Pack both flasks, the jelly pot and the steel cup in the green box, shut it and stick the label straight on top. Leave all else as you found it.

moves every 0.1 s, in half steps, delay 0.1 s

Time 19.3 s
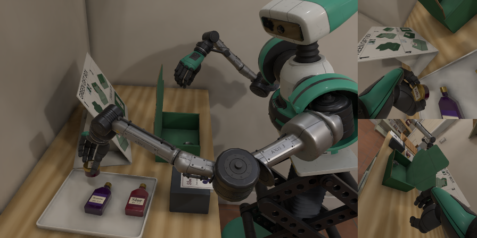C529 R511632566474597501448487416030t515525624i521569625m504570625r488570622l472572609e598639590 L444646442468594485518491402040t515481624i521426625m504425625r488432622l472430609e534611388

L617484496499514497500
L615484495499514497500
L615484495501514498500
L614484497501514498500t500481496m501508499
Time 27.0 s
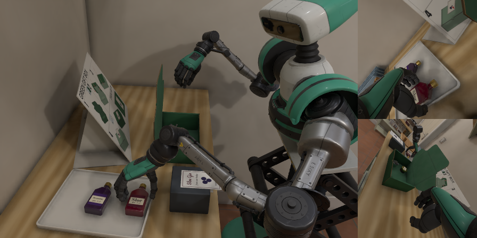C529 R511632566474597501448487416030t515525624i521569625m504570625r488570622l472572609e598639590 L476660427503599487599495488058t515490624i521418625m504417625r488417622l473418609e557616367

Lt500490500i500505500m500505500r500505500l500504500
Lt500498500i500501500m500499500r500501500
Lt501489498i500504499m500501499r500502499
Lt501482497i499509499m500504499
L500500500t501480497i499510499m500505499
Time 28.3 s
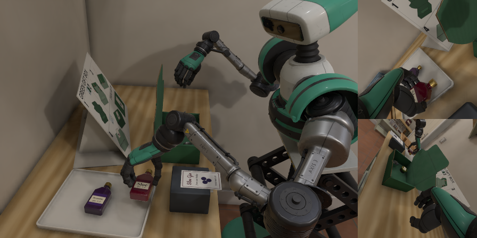C529 R511632566474597501448487416030t515525624i521569625m504570625r488570622l472572609e598639590 L481648431502599487597496478047t516485624i521423625m503423625r487423622l473427609e557613366

L577446564498544499500
L580448567498546499500
L579448569500546500500
L574454572501548498500t499479496
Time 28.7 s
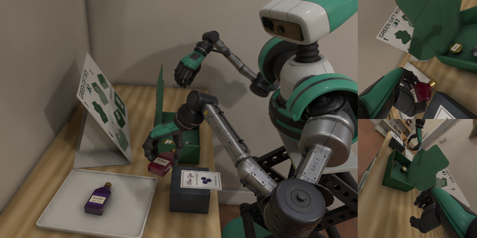C529 R511632566474597501448487416030t515525624i521569625m504570625r488570622l472572609e598639590 L496637444497599487586496450047t516485624i521423625m503423625r487423622l473428609e557610365

L564460576501548498500
L548472584501546498500
L536484590500546500500e445510550
L520498597500546500500e441512562
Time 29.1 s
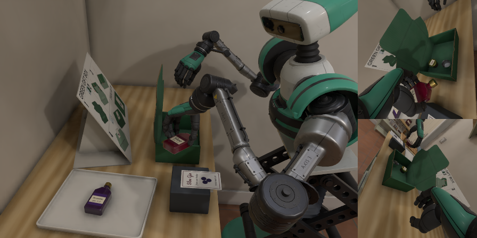C529 R511632566474597501448487416030t515525624i521569625m504570625r488570622l472572609e598639590 L507630459493599488566495425047t515485624i521423625m503423626r487423622l473428609e550610369

L507508603500546500500
L497516607501546498500
L490520609500546500500
L487522612500546500500
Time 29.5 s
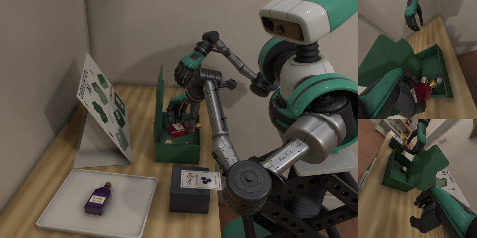C529 R511632566474597501448487416030t515525624i521569625m504570625r488570622l472572609e598639590 L508632480491599490538495408047t515485624i521423625m503423626r487422622l473428609e538614383

L485524612500546500500
L488522604502544501500
L488520591502538501500
L491516571502530501500
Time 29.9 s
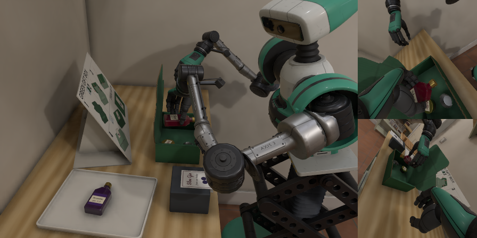C529 R511632566474597501448487416030t515525624i521569625m504570625r488570622l472572609e598639590 L505637502488599493507494400047t515485624i521423625m503423626r487422621l473428609e529616402

L494510547502520501500
L496504524502510501500
hold
L499498502
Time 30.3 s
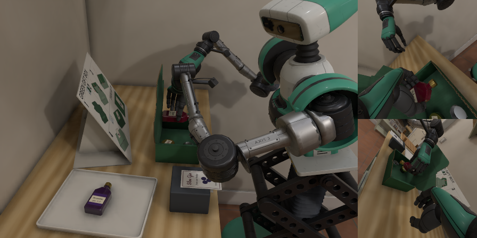C529 R511632566474597501448487416030t515525624i521569625m504570625r488570622l472572609e598639590 L504639511487599495495495400047t515485624i521423625m503423626r487422621l473428609e527616412

hold
hold
L500516500
L499536502
L501564504
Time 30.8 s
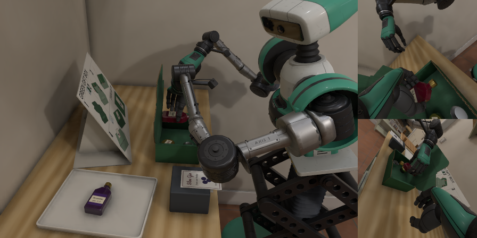C529 R511632566474597501448487416030t515525624i521569625m504570625r488570622l472572609e598639590 L504641511487599496495495400047t515485624i521423625m503423626r487422621l473428609e527617413

L501580504
L499582502e514530490
L500570500
L500550500
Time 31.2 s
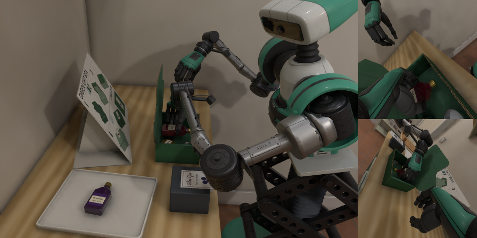C529 R511632566474597501448487416030t515525624i521569625m504570625r488570622l472572609e598639590 L504656512488599496495495400047t515485624i521423625m503423626r487422621l473428609e530623412

L500530500t500484498i500509499m501505499r500502500
L500514500t500495500i500503500m500502500r500501500
L501506498t500501500i500499500m500499500r500499500l500499500
L501504498t500501500m500498500r500498500l500498500
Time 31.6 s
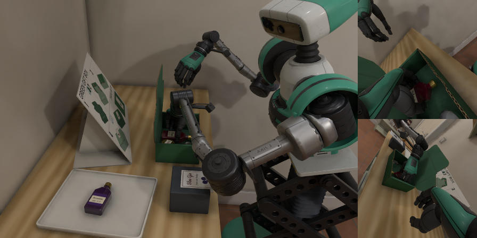C529 R511632566474597501448487416030t515525624i521569625m504570625r488570622l472572609e598639590 L504661512487599496495496400049t515486625i521423626m504423626r487422622l473427609e531625411

Lt500501500i500498500m500498500r500497500l500497500
Lt500502500i500498500m500498500r500497500l500497500
Lt500504500i500495500m500495500r500496500l500494500
Lt500503500m500496500l500492500
